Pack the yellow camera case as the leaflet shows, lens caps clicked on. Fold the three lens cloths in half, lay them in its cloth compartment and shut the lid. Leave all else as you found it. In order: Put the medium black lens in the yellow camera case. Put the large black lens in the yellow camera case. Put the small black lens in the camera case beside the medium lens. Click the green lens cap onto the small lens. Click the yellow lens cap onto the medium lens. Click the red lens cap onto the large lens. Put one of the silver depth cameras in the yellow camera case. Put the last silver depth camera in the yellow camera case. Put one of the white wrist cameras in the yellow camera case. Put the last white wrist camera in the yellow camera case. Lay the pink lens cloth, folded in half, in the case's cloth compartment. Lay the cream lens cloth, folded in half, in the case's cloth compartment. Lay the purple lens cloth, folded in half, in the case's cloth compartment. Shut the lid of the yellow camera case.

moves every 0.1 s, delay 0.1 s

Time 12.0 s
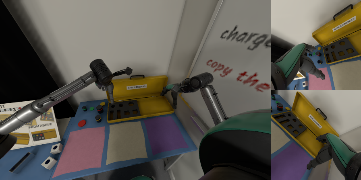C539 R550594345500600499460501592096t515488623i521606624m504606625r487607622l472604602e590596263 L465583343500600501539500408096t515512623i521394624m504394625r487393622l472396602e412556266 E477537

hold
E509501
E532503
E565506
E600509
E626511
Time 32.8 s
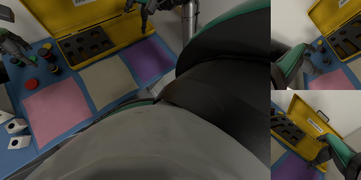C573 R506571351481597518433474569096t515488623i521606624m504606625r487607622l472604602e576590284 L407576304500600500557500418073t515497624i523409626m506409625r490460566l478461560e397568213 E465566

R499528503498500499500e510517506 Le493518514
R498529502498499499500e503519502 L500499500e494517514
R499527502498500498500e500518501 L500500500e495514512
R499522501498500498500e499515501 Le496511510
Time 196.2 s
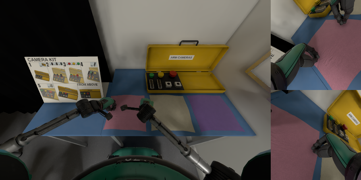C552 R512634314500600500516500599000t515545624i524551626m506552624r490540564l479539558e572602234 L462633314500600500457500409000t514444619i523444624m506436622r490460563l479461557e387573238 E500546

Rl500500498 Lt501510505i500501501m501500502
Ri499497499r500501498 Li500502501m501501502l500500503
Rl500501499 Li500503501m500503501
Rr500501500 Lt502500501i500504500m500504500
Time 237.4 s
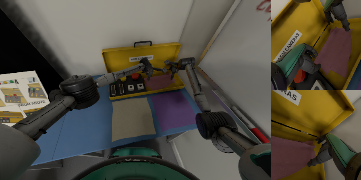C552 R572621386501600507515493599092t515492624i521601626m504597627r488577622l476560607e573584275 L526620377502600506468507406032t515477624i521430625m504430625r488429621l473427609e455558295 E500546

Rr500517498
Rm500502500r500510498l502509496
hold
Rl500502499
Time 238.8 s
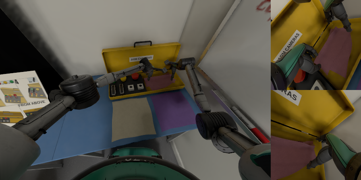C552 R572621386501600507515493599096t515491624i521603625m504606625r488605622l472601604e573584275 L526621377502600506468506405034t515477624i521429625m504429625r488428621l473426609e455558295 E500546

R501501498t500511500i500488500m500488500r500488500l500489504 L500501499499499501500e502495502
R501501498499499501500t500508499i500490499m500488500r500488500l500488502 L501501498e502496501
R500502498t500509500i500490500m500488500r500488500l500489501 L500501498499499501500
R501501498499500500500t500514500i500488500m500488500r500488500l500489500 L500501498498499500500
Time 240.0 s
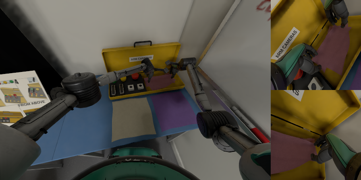C552 R572623384500600501512499599030t516528623i521570624m505574624r488575622l472577609e573583276 L526623375500600501471501404040t515480624i521426625m504426625r488425621l473423609e458556295 E500546

R500506499 L500507499
R500508500 L500508500
R500508500 L500508500
R500508500 L500508500
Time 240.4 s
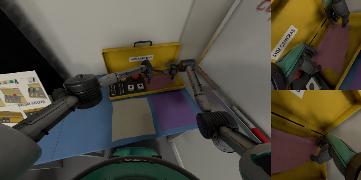C552 R572626384500600500511500599040t515520624i521575626m504575625r488575622l472577609e573584276 L527626374500600500471500404040t515480624i521426625m504426625r488425621l473423609e459557295 E500546

R500508500 L500508500
R500508500 L500508499
R500507500 L500507500
R500505500 L500504500
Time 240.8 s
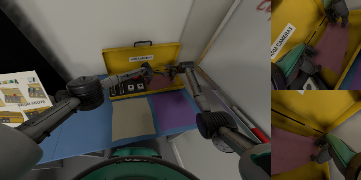C552 R573630384500600500511500599040t515520624i521575626m504575625r488575622l472577609e573584275 L526630374500600500471500404040t515480624i521426625m504426625r488425621l473423609e461559293 E500546

L500501500
hold
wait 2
R500502500 L500501500
R500505500 L500503500
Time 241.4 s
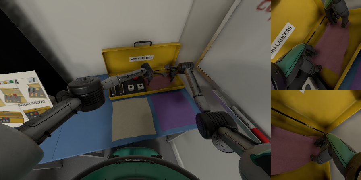C552 R573630384500600500511500599040t515520624i521575626m504575625r488575622l472577609e573584275 L526630374500600500471500404040t515480624i521426625m504426625r488425621l473423609e461559293 E500546

R500506500 L501505500
R500505501 L501505500
R500505501 L500504500
R500505501 L500504501
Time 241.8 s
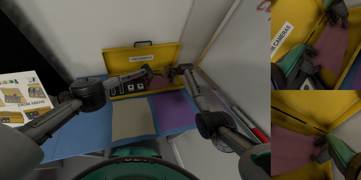C552 R573633384500600500511500599040t515520624i521575626m504575625r488575622l472577609e572584276 L527632374500600500471500404040t515480624i521426625m504426625r488425621l473423609e463560293 E500546

hold
hold
Rm501500500
hold
Lm499499500
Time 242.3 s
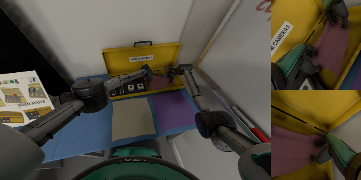C552 R573633385500600500511500599040t515519624i521574626m504574625r488575622l472577609e572583276 L527633375500600500471500404039t515480624i521426625m504426625r488425621l473423609e464560292 E500546

R501503499t500500501 L500503500
R501504500t500502501i500496500m500497500r500497500l500497500 L500504500t500496500i500502500m500502500r500503500l500503500
Rt500504500i500494500m500495500r500495500l500495500 Lt500495500i500504500m500504500r500505500l500506500
Rt500505500r500495500l500495500
Rt500506500i500494500m500495500r500495500l500495500 Lt500496500i500504500m500504500r500505500l500505500
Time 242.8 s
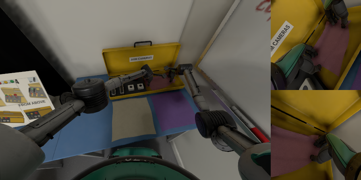C552 R573633385500600500511500599037t515520625i521571626m504572625r488573622l472575609e572583277 L527633375501600500471501404036t515478624i521427625m504428625r488428621l473426609e464560293 E500546

Ri500494500m500495500r500495500l500495500 Lt500496500i500504500m500504500r500505500l500505500
Rt500505500i500494500m500495500r500495500l500495500 Li500504500m500504500r500505500l500505500
Rt500506500i500494500m500495500r500495500l500495500 L499504500t500496500i500504500m500504500r500505500l500505500
Rt500507500i500494500m500495500r500495500l500495500 Lt500496500i500504500m500504500r500505500l500505500
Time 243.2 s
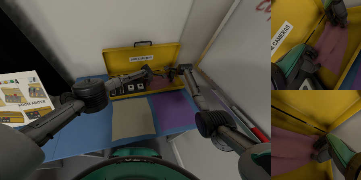C552 R573633385500600500511500599026t515524625i521564626m504566625r488566622l472568609e572583277 L527633375501600500471501404027t515474624i521432625m504433625r488434621l472433609e464560293 E500546

Rt500507500i500494500m500495500r500495500l500495500 Lt500496500i500504500m500504500r500505500l500505500
Rt500507500i500494500m499495500r500495500l500495500 Lt500495500i500504500m500504500r500505500l500505500
Rt500507500i500493500m499495500r500495500l501495500 Lt500495500i500504500m500504500r500505500l500505500
Rt500507500i500493500m500495500r500495500l501495500 Lt500495500i500504500m500504500r500505500l500505500
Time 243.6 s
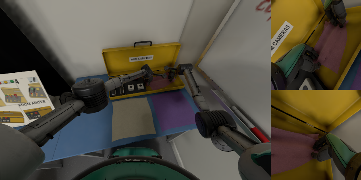C552 R573633385500600500511500599014t515530625i521557626m504560625r488560622l472562609e572583277 L527633375501600500471500404019t515471624i521436625m504437625r488440622l472439609e464560293 E500546

Rt500508499i500493499m500494500r500495500l500495500 Lt500495500i500504500m500504500r500505500l500505500
Rt500508499i500493498m500494500r500495500l500495500 Lt500495500i500504500m500504500r500505500l500505500
Rt500508499m500494499r500494500l500495500 Lt500495500i500505500m500504500r500505500l500505500
Rt500504500m500494500r500494500l500495500 Lt500494500i500505500m500504500r500505500l500505500
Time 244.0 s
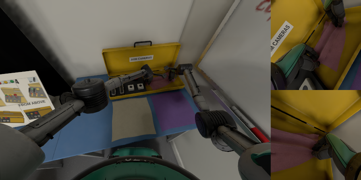C552 R573633385500600500511500599000t515536625i521550626m504553626r488554622l472556609e572583277 L527633375501600500471500404010t515465625i521440625m504442625r488446622l472445609e464560293 E500546

Rt500507498m500498499r500494500l500494500 Lt500494500i500505500m500504500r500505500l500505500
Rt501515495i499491497m500497499 Lt500494500i500506500m500505501r500504500
Rt502523491i498487495m501495497 Lt500492499i500506499m500505500
Rt503525490i498485494 Lt500492499i500501499m500506500
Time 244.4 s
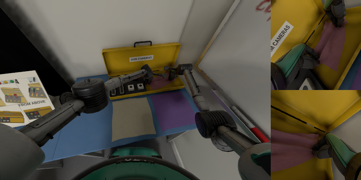C552 R573633385500600501511499599000t515538625i522550626m504549625r488547622l472549609e572583277 L527633375501600500471501404002t515462625i521444626m504446626r488452622l472451609e464560293 E500546

Lt500496498i500502499
Lt501488496i499508498m500503499
Lt502480492i499513496m501505497
Lt502474489i499515494m501506496
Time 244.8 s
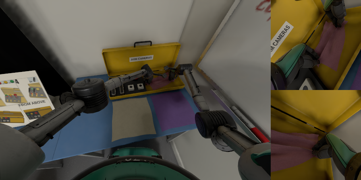C552 R573633385500600501511499599000t515538625i521549625m504549625r488547622l472549609e572583277 L527632375501600500471501404000t515461626i521445626m504449626r488453622l472451609e464560293 E500546

hold
hold
hold
R501501499 L499501500i497514495
R501498499 L499498500
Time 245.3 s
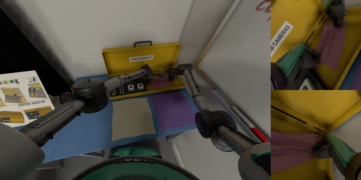C552 R573633385500600501511499599000t515538625i521549625m504549625r488547622l472549609e572583277 L527633375501600500471500404000t516460625i523446626m504449625r488453622l472451609e464560293 E500546

R501494500 L499495500
R501491500 L498492500
R501489499501501500500 L498489500502500500500
R501487498503502500500 L498488500503501500500
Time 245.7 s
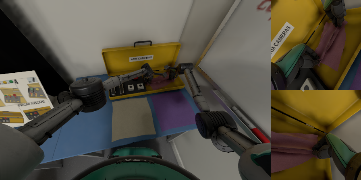C552 R572631384500600500511500599000t515538625i521549625m504549625r488547622l472549609e572584276 L527631374500600500471500404000t515459625i521445626m504449625r488453622l472451609e462559293 E500546

R501487498504502499500 L499489499503502499500
R501487499504501499500 L499489499504502499500
R501488498504501499500 L499488499504502499500
R501488498504502500500m500495497 L499489499503501499500
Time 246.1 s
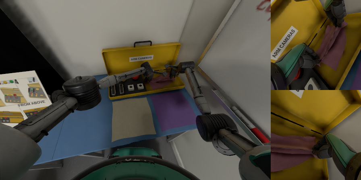C552 R572626384501600505513495599000t515539625i521549625m504548625r488547622l472549609e573585274 L527626375501600505469505405000t515459625i521445627m504449625r488453622l472451609e456559294 E500546

R500492499 L499493499502501499500
hold
L500500500500500500500
hold
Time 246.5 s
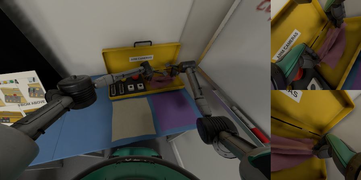C552 R572623384501600509515491598000t514539625i521549625m504548625r488547622l472549609e573587272 L527623374503600508468509406000t515459625i521445627m504449625r488453622l472451609e453559295 E500546

R501499500
hold
hold
hold
